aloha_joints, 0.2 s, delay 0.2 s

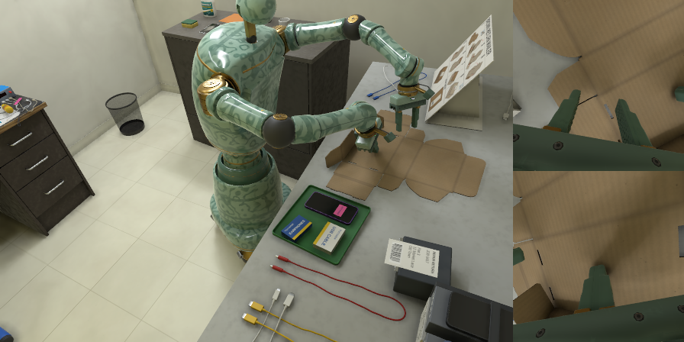R joints 109 26 -103 88 -101 61 49, 611 -38 17, 19 41 -89, -6 -90 -43, 0. L joints 119 13 -118 59 137 -74 14, 687 87 51, 16 -18 -97, -72 -69 1, 50. Torso joints 192. Base. Camera 782 -1042 814, -42 62 -66, 87 48 -11
[2.076, 0.224, -2.053, 1.030, 2.397, -1.296, 0.245, 0.46, 1.896, 0.459, -1.796, 1.529, -1.754, 1.061, 0.859, 0.00, 0.192, 0.000, 0.000, 0.000]

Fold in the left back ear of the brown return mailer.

[2.114, 0.318, -2.132, 1.143, 2.269, -1.189, 0.904, 0.46, 1.908, 0.461, -1.828, 1.563, -1.741, 1.042, 0.890, 0.00, 0.191, 0.000, 0.000, 0.000]
